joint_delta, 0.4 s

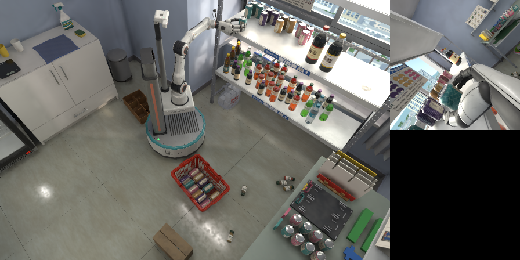R joints -48 2 93 -114 82 162, 658 284 1149, 97 26 -2, 26 -97 -1, 83, tips 21 15 176, 34 120 178, 9 120 178, -14 59 87, -31 56 80. Torso joints 201. Base. Camera -108 -1609 2333, 11 58 -81, 98 -19 1

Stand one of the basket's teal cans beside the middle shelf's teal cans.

R560415563620268501498t500499500i500497500m500498500r500499505l501500502
